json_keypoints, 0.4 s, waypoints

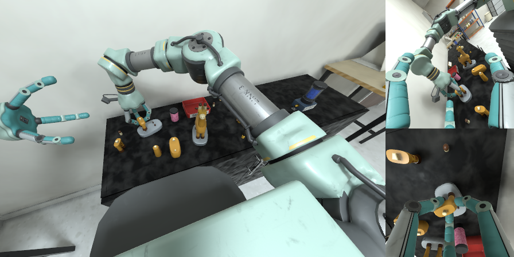R 554 68 78, -2 0 -100, 76 -65 -2, 25, tips 0 -21 146, 16 9 145, -19 10 146. L 442 205 261, 4 -100 -7, -98 -3 -21, 142, tips 0 82 147, 71 -41 147, -71 -41 147. Base. Camera 98 -22 506, 60 -21 -78, -33 -95 0
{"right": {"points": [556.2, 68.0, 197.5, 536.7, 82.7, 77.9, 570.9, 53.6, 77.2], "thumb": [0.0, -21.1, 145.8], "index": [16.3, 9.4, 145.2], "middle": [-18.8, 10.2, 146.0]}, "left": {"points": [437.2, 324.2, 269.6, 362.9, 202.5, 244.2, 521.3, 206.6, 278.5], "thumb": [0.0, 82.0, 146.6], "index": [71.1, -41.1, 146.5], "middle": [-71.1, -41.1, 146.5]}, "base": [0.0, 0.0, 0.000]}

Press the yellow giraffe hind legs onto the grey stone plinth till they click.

{"right": {"points": [555.1, 67.9, 184.2, 542.1, 77.9, 64.3, 565.0, 58.0, 64.0], "thumb": [-1.0, 0.7, 133.9], "index": [-2.8, -2.8, 134.1], "middle": [5.2, -8.7, 129.0]}, "left": {"points": [437.1, 324.1, 269.8, 362.8, 202.5, 244.2, 521.2, 206.5, 278.7]}, "base": [0.3, 0.2, 0.000]}
